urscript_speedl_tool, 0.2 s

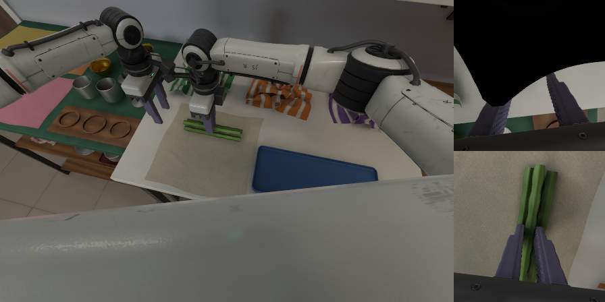R -51 505 358, 0 100 0, 23 0 97, 16. L -208 482 395, 0 100 0, -21 0 -98, 50. Base. Head -6 62. Camera 1327, 0 88 47, 100 0 0

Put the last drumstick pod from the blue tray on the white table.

speedl(in_tool([0.000, 0.002, 0.001, 0.01, 0.00, 0.00]), a=5) # right
rq_move(193) # right
speedl(in_tool([0.000, 0.000, 0.000, 0.00, 0.00, 0.00]), a=5) # left
rq_move(155) # left
set_base([0.000, 0.000, 0.00])
set_head([0.00, 0.00])
